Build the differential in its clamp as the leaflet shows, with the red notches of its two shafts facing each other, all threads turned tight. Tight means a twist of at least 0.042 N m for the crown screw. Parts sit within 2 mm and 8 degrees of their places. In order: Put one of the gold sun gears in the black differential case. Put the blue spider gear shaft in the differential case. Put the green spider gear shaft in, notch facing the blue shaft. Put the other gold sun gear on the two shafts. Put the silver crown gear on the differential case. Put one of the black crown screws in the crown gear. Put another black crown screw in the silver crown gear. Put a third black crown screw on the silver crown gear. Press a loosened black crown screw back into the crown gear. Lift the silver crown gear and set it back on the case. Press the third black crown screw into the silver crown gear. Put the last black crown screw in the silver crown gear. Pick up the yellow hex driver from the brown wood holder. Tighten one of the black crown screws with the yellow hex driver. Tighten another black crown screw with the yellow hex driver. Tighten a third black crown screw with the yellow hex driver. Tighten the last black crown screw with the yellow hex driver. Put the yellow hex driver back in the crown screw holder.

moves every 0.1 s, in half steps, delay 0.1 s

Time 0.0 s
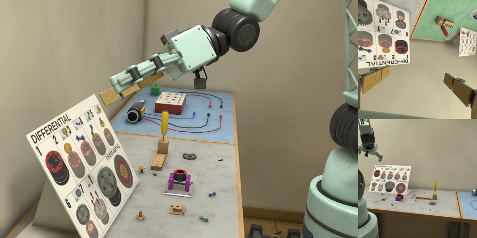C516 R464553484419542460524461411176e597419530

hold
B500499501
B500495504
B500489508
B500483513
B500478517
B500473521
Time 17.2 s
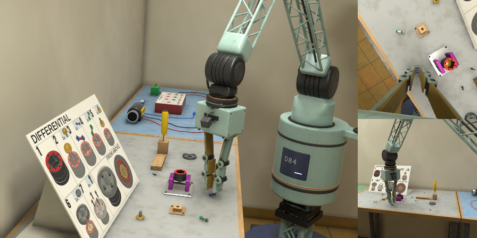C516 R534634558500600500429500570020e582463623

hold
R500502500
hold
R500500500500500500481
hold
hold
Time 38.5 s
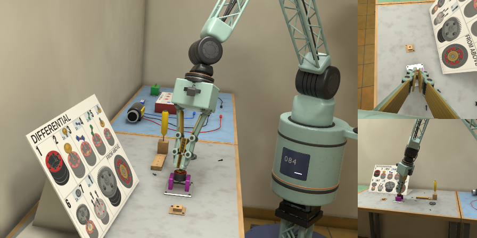C516 R509620565485593466408500539006e577451646

R500506500
R500506500
hold
hold
hold
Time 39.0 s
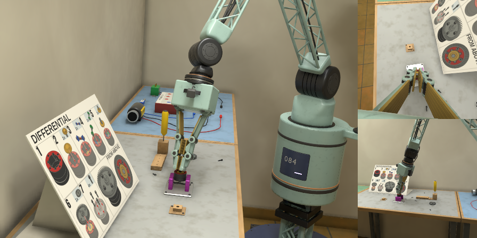C516 R509621565485593466408500539006e576451646

hold
hold
R500500500498500500516
hold
hold
hold
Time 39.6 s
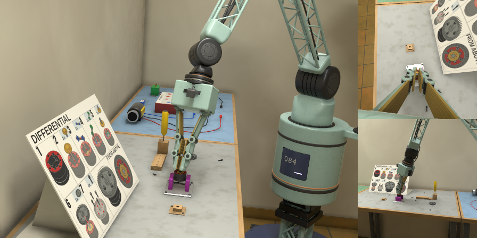C516 R509621565485592465408500539008e576451646

hold
hold
hold
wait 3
R500480502500500500540
R501462506502498500540
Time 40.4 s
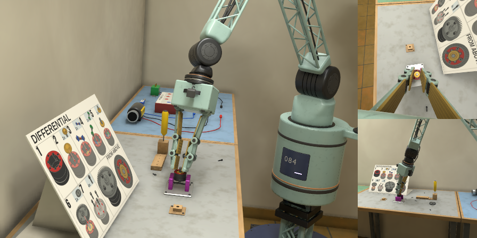C516 R509621565485593465408500539023e576451646

R504466527502496498540
R506488550502494498540
R509502581504488499535
R514504604504486499500
R514508616505486497500
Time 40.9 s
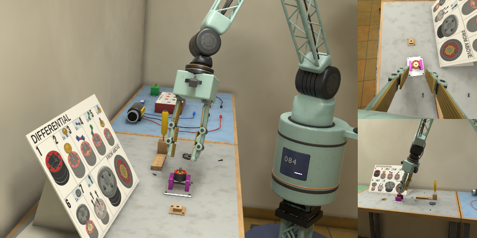C516 R511615576487593466406499534061e579446654

R517510620505484497500
R517510622507486497500
R517510622507488497500
R517512620505488497500
R519516621504488499500
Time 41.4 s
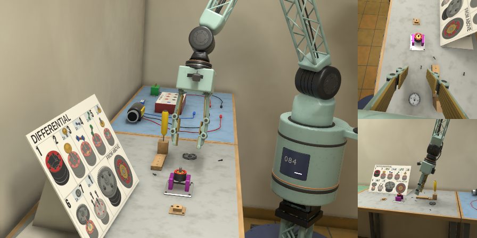C516 R515617608492594466402500521068e577440671

R516528612504490499500
R514538600502492498500
R510532573
R509514546504498499500
R507504521
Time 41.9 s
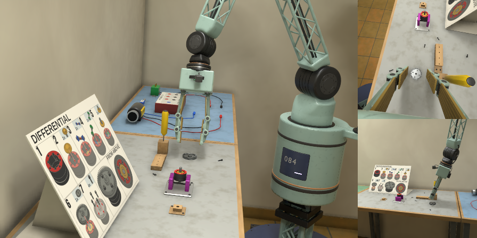C516 R519623636495593465401500513068e572439685

hold
hold
hold
hold
hold
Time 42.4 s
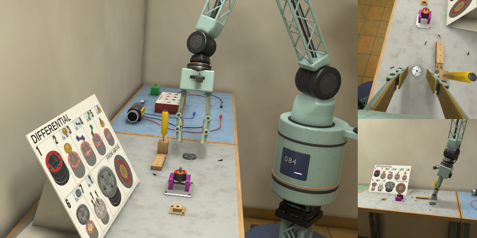C516 R519624638496594466401500513068e572439686

hold
R499514496500500500492
R498532489
R499546484
R501548482
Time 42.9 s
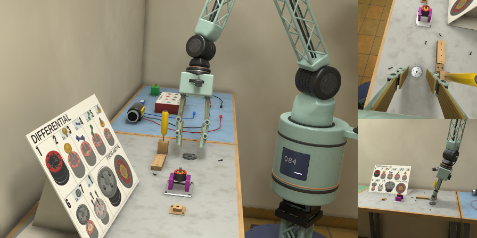C516 R519627637496594467401500513065e569441684

R500536488
R499520494
hold
hold
hold
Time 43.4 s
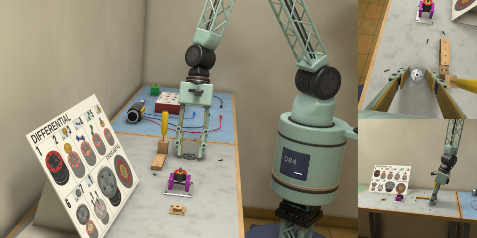C516 R519635634496594467401500513060e563446679

R500500500500500500460
R498500500500500500460
R500500500500500500460
R500500500
R500500500500500500460
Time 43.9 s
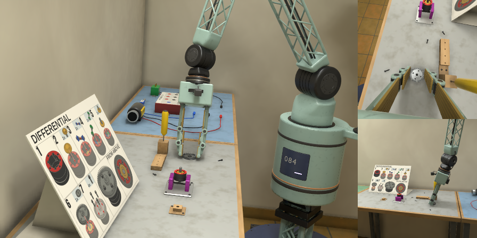C516 R519635634496594467401500513051e563446679

R500500500500500500490
R500500500500500500490
R500500500500500500490
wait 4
R500480498
R499460494
R498458477500504498500
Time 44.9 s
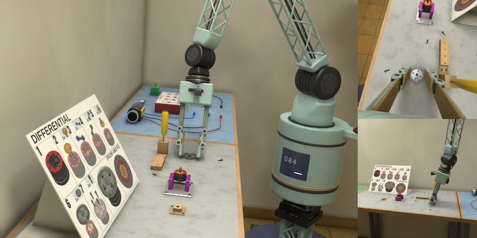C516 R519635634496594467401500513051e564445680

R492470452500508498500
R488476423503510496500
R487472403503514496500
R485468390500518498500
R485466390498520500500
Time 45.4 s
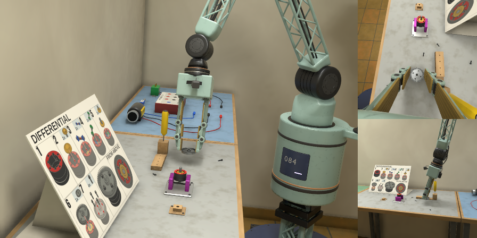C516 R517625618496595469402503521051e572442673

R484466390498520502500
R484468390498522502500
R485470390495524503500
R486472388495524505500
R485478392493524505500
